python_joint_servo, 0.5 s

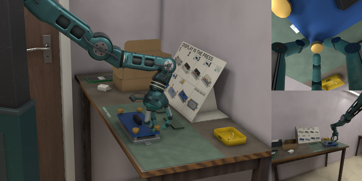R joints 65 45 35 -19 -105 -38, 264 -452 62, 13 -6 -99, 88 -46 14, 34, tips 0 -25 153, 22 13 153, -22 13 152. Torso joints 766. Base. Camera -1162 -755 731, 91 25 -34, 27 -96 2
arm.servo_j([1.139, 0.783, 0.610, -0.336, -1.834, -0.671])
arm.gripper.move(0.034)
arm.move_thumb(0.000, -0.025, 0.153)
arm.move_index(0.022, 0.013, 0.153)
arm.move_middle(-0.022, 0.013, 0.152)
torso.move(0.766)
base.move(0.000, 0.000, 0.000)

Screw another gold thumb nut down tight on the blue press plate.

arm.servo_j([1.122, 0.717, 0.742, -0.460, -1.769, -1.002])
arm.move_thumb(0.000, -0.025, 0.152)
arm.move_middle(-0.022, 0.012, 0.152)
